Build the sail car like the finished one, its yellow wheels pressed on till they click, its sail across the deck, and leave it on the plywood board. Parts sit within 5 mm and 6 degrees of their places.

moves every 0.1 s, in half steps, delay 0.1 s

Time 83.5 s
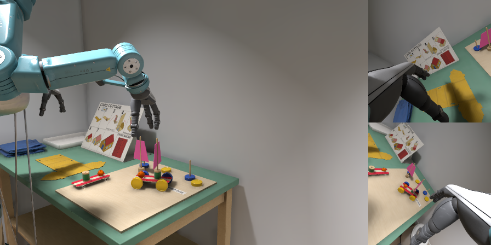C511 R466543447500600500536500593096t515488623i521606624m504606625e394503401 L355545545500600500464500407096t515512623i521394624m504394625e279522506

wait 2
L498500501 B499499500
L498500504 B499498501
L496500505 B499497501
L497500507 B498496501
L495500508 B497495501
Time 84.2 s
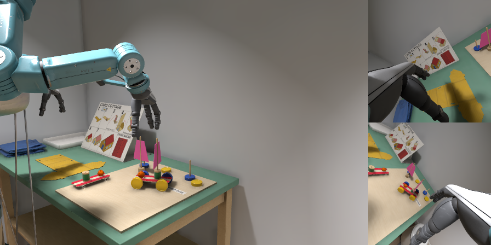C511 R467543447500600500536500593096t515488623i521606624m504606625e395503400 L355545545500600500464500407096t515512623i521394624m504394625e279523505

L494500509 B497495502
L492500510500502500500 B497494502
L491500515 B496493502
L491500515 B495492502
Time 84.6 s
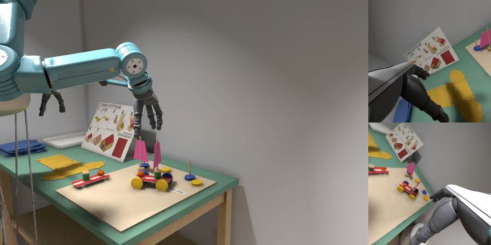C511 R468543445500600500535500594096t515488623i521606624m504606625e397503398 L355545545500600500465500407096t515512623i521394624m504394625e280523504

L490500514 B495491502
L488500515 B495490503
L487500518500502500500 B494490503
L489500519 B494489503
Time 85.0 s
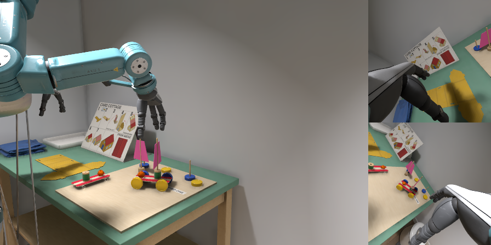C511 R471543443500600500534500594096t515488623i521606624m504606625e400503396 L355545545500600500465500406096t515512623i521394624m504394625e280523502

L487500520 B494488503
L487500520 B493488503
L485500521500502500500 B493488504
L483500522 B493487504
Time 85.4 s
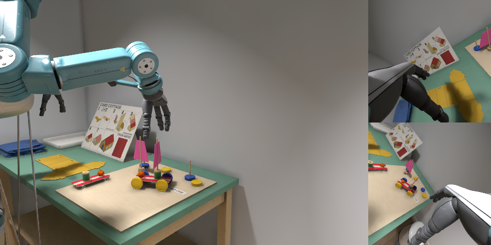C511 R475544440500600500534500594096t515488623i521606624m504606625e404503392 L355545545500600500465500406096t515512623i521394624m504394625e282522499

L482500524500502500500 B493486504
L485500524 B492486504
L485500524500502500500 B492486504
L483500525 B492486504
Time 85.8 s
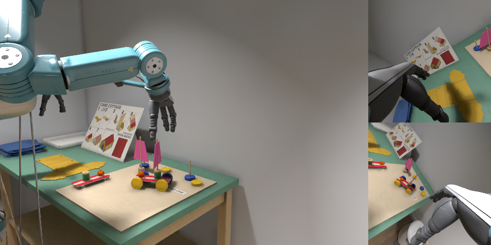C511 R480544437500600500532500595096t515488623i521606624m504606625e410503388 L355545545500600500465500406096t515512623i521394624m504394625e283522496

L483500525500502500500 B492485504
L483500525 B492485504
L483500525500502500500 B492485504
L481500526 B492485504
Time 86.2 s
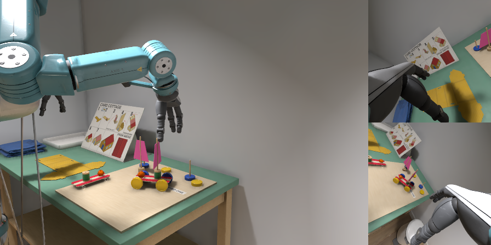C511 R485543433500600500531500595096t515488623i521606624m504606625e415503383 L355545545500600500464500407096t515512623i521394624m504394625e284522492

L481500526500502500500 B492485504
L483500525 B492485504
L485500524 B492486504
L485500524500502500500 B492486505
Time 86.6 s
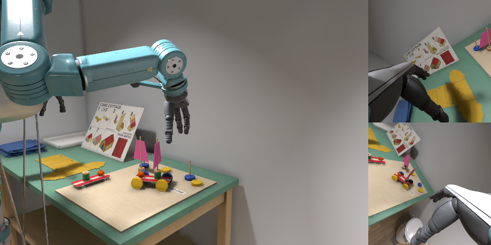C511 R491543430500600500530500595096t515488623i521606624m504606625e421503379 L355545546500600500464500407096t515512623i521394624m504394625e286521489

L480500525 B492486504
L482500524500502500500 B492486504
L485500524 B492486504
L486500523e485492517 B493487504
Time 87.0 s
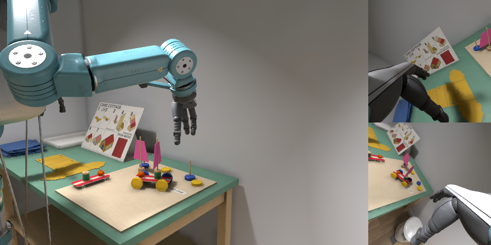C511 R495543427500600500529500596096t515488623i521606624m504606625e427503375 L355545545500600500465500407096t515512623i521394624m504394625e288520485

L485500521500502500500e484492515 B493488503
L484500520 B494488503
L484500520 B494488503
L489500519 B494489503
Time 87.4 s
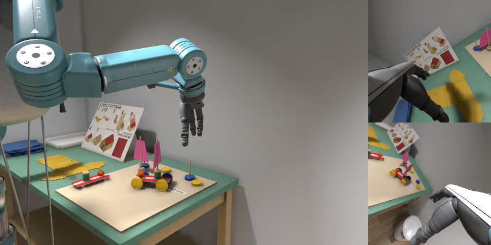C511 R500543424500600500528500596096t515488623i521606624m504606625e432503371 L355545545500600500464500407096t515512623i521394624m504394625e289518483

L490500518500502500500 B494490503
L488500515 B495491503
L488500515 B495492503
L490500514 B496492502
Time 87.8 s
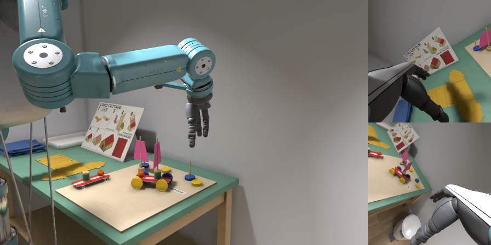C511 R504544421500600500527500596096t515488623i521606624m504606625e436503368 L355545545500600499464500407096t515512623i521394624m504394625e291517480

L493500512 B496493502
L495500510 B497494502
L494500509500502500500 B497495502
L494500509 B497495501
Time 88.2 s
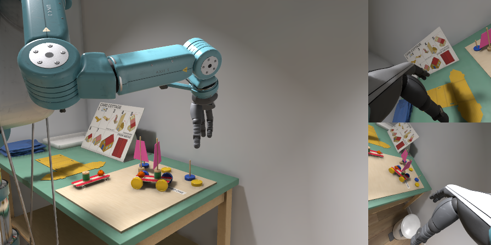C511 R507544420500600500526500597096t515488623i521606624m504606625e439503366 L355545545500600499465500406096t515512623i521394624m504394625e292517478

L494500506 B498496501
L498500504 B499497500
L498500504
hold
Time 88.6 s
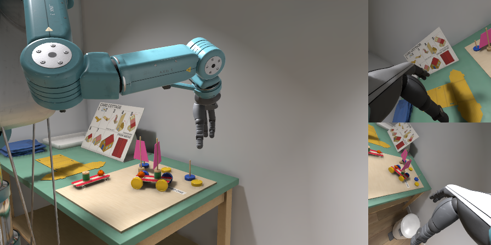C511 R508544419500600500526500597096t515488623i521606624m504606625e441503365 L355545545500600499465500407096t515512623i521394624m504394625e293516478

hold
hold
L500500500
hold
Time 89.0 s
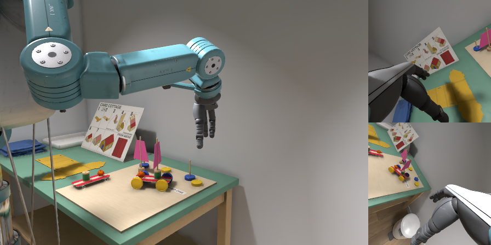C511 R508544419500600500526500597096t515488623i521606624m504606625e441503365 L355545545500600499465500407096t515512623i521394624m504394625e293516478

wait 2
R500502500 L500498500
R500506500e501502497 Le501506502
R500510500e502506496
R500514500e502510496 Le502512506
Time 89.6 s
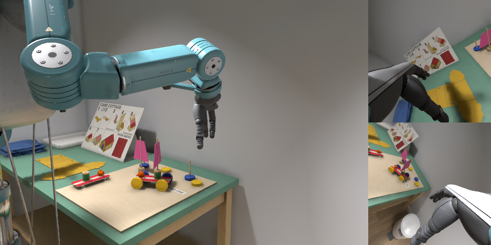C511 R508544419500600500526500597096t515488623i521606624m504606625e441503365 L355545546500600500465500406096t515512623i521394624m504394625e293517478

R500516500e501512497 Le500514507
R500520500e501516497 Le501518509
R500522500e501520497 Le503520508
R500526500e501522497 Le504522510
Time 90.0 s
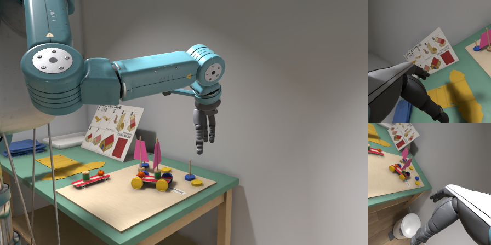C511 R508548419500600500526500597096t515488623i521606624m504606625e441506364 L355545546500600500465500406096t515512623i521394624m504394625e293520479

R500528500e501524497 Le503524512
R500532500e501528497 Le505528516
R500534500e502532499 L500498500e506530517
R500536500e500534500 Le506532517
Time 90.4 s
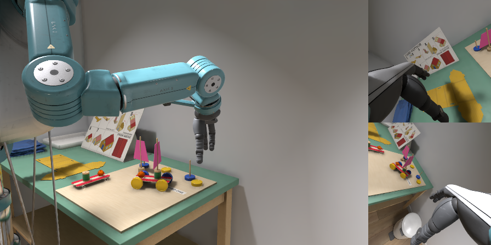C511 R508554419500600500526500597096t515488623i521606624m504606625e441511364 L355545546500600500465500406096t515512623i521394624m504394625e293525482

R500538500e500534500 Le507532519
R500540500e500536500 Le508532521
R500544500e500536500 Le510534522
R500544500e500538500 Le511534524
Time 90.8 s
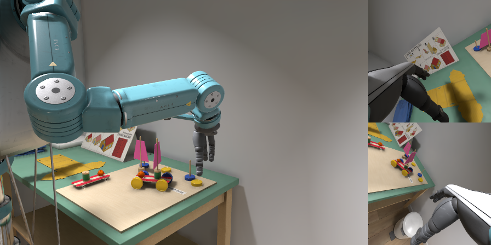C511 R508562419500600500526500597096t515488623i521606624m504606625e441518364 L355545545500600500465500407096t515512623i521394624m504394625e295532485

R500546500e500540500 Le512534526
R500546500e499540503 Le514534526
R500548500e499540503 Le514532526
R500548500e499540503 Le514530526
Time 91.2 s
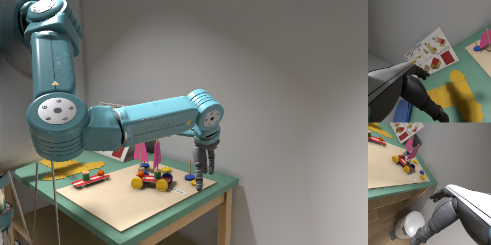C511 R508571419500600500526500597096t515488623i521606624m504606625e441526364 L355545545500600500465500406096t515512623i521394624m504394625e297539490

R500548500e499538503 Le516530528
R500548500e499540503 Le516530528
R500546500e499540503 Le517528530
R500544500e499538503 Le514526534
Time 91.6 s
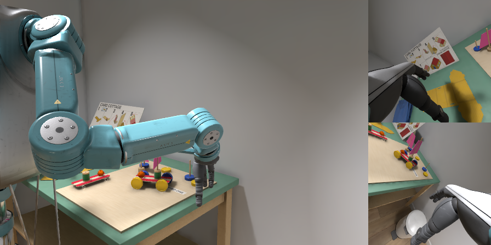C511 R508581419500600500526500597096t515488623i521606624m504606625e441534364 L355545545500600500465500406096t515512623i521394624m504394625e300545496

R500544500e499538503 L503498501e484506553
R500542500e499538503 Le457486566
R500540500e499538503 L498500501e451476565
R500540500e499536503 Le460478556
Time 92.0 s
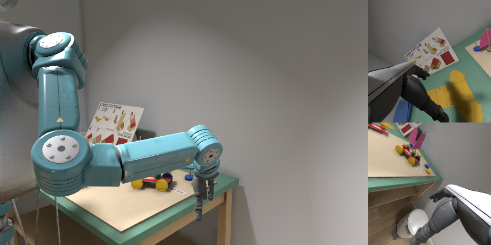C511 R508591419500600500526500597096t515488623i521606624m504606625e441543365 L356544546500600500465500407096t515512623i521394624m504394625e297547506

R500542500e499536503 Le470482550
R500540500e499536503 L500500500e477486546
R500536500e499536503 Le484490541
R500534500e499534503 Le489492538
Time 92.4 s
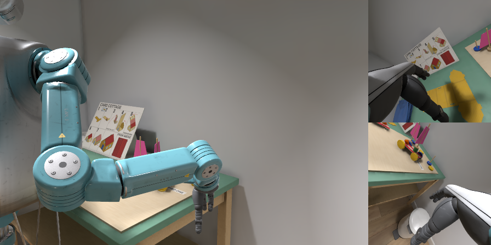C511 R508599419500600500526500597096t515488623i521606624m504606625e440550366 L355545545500600500465500406096t515512623i521394624m504394625e291543517

R500532500e499530503 L500500500e492492531
R500528500e499526503 L500502500e492492524
R500524500e499522503 Le493494519
R500522500e499518503 Le494494516
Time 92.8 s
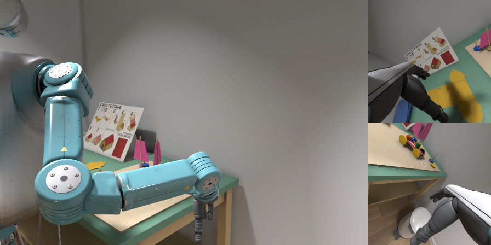C511 R508606419500600500526500597096t515488623i521606624m504606625e440556366 L355545545500600500465500406096t515512623i521394624m504394625e289541524

R500520500e499516503 Le496496512
R500518500e499514503 Le498496511
R500514500e498510501
R500508500e500506500 L500502500
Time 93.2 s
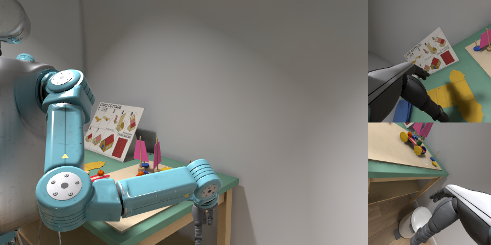C511 R508610419500600500526500597096t515488623i521606624m504606625e440560367 L355545545500600500465500406096t515512623i521394624m504394625e288540527

R499504498
hold
R500502500
hold
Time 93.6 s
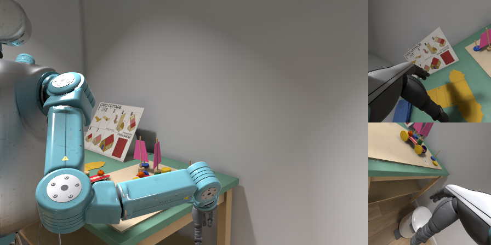C511 R508611419500600500526500597096t515488623i521606624m504606625e440560367 L355545545500600500465500407096t515512623i521394624m504394625e288540528

hold
hold
R499494517t500505501i500495501m500495500 L509512492499506498500t500496501i500505501m500505500e487494499
R499486536500498500500t500510501i500490501m500489500 L521526484500514496500t500490501i500510501m500511500e479492497
R498478560t500511501i500487501m500488500 L534544471498522494500t500489501i500513501m500512500e471492495
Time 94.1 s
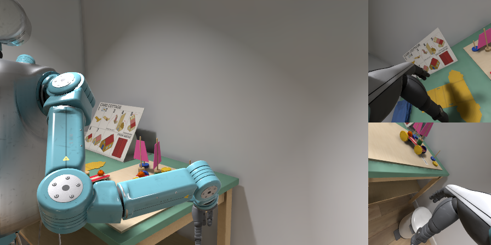C511 R508610421500600500526500597096t515491624i521602625m504603625e440561367 L357546544501600499462500408096t515509624i521398625m504397625e287540527

R497470580500496500500t500513500i500488500m500488500 L545558462497528492500t500487500i500512500m500512500e472496494
R495464596500496500500t500512500i500489500m500488500 L552570455496534490500t500488500i500511500m500512500e484516489
R496460605500494500500t500508500i500496500m500493500 L557578452495538489500t500488500i500511500m500512500e496542483
R496460609t500513500i500492500m500495500 L560580450495540489500t500488500i500511500m500512500e508564479
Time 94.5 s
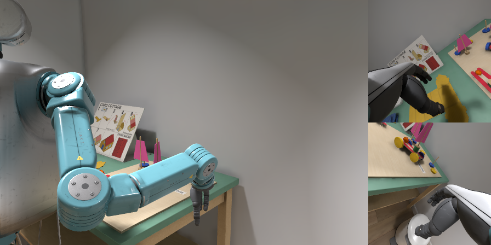C511 R507604438500600500523500597065t515507624i521586626m504587625e447561370 L366559536506600497443501418064t515493624i521414626m504413625e283540526

R496460609500496500500t500501500i500499500m500498500 L562578448497540488500t500489500i500510500m500511500e513566475
R495460608500496500500t500506500i500496500m500497500 L562578448497538488500t500495500i500503500m500502500
R495458608502494499500t501522496i500485498m500490498 L560578450497538488500t501480496i500513497m500507498
R495458608503494501500t500503500i500497500m500498500 L560578452497540488500t500499500i500502500m500502500
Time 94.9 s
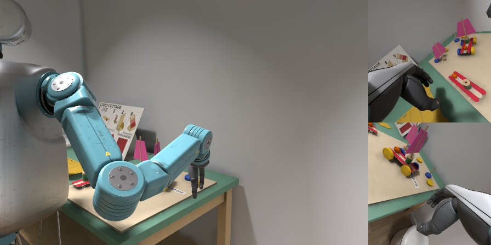C511 R506595461500600499520501598053t515515624i521581626m504583625e462561378 L380575526512599492423504437043t515482624i521424626m504423625e285552522

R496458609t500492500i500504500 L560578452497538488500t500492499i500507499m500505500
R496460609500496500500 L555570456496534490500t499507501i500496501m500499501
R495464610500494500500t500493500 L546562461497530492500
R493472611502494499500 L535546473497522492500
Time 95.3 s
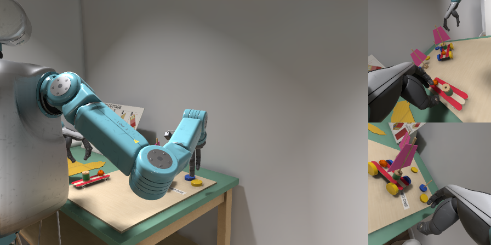C511 R504587484500600499516501599054t515513624i521581625m504582625e478556392 L392590516516598486409509459033t515477624i521429625m504427625e290561517

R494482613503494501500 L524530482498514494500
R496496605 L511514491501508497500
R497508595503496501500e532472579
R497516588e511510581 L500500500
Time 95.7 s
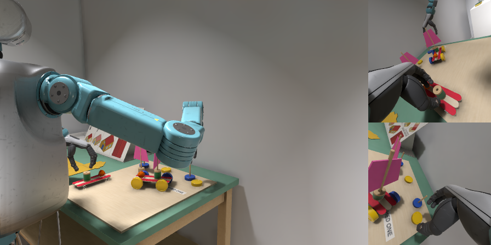C511 R503584506500600499513501599055t515512624i521582625m504582625e491545409 L396596513518597484406512468038t515480624i521427625m504426625e293564515

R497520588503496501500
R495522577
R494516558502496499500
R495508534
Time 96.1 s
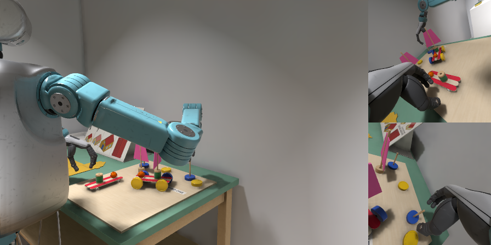C511 R502588522499600499511501599055t515512624i521582625m504582625e491549426 L396596513518597484406512468039t515480624i521427625m504426625e293564515

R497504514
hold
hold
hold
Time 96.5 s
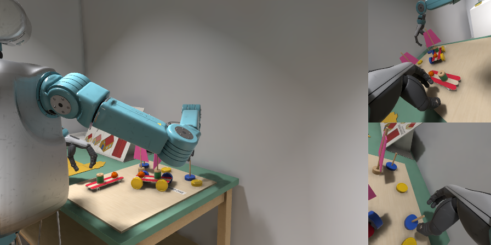C511 R502588525500600500510500599055t515512624i521582625m504582625e490552431 L396596513518597484406512468039t515480624i521427625m504426625e293564515

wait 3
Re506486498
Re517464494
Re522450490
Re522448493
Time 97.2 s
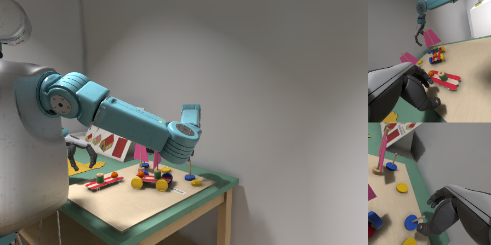C511 R502588525500600500510500599055t515512624i521582625m504582625e492548430 L396596513518597484406512468039t515480624i521427625m504426625e293564515

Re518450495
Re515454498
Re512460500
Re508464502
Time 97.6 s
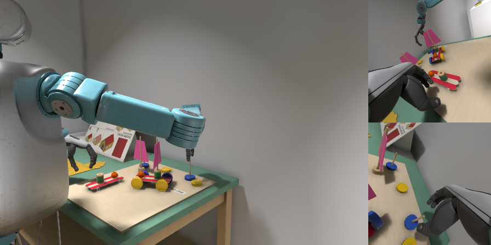C511 R502588525500600500510500599055t515512624i521582625m504582625e496538429 L396596513518597484406512468039t515480624i521427625m504426625e293564515

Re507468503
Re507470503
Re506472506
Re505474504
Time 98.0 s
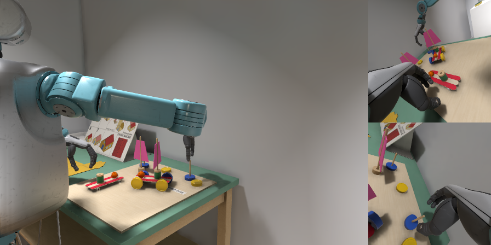C511 R502588525500600500510500599055t515512624i521582625m504582625e497531429 L396596513518597484406512468039t515480624i521427625m504426625e293564515

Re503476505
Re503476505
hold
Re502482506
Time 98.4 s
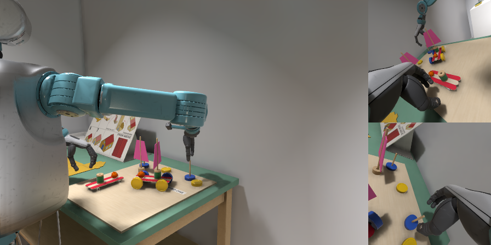C511 R502588525500600500510500599055t515512624i521582625m504582625e498526430 L396596513518597484406512468039t515480624i521427625m504426625e293564515

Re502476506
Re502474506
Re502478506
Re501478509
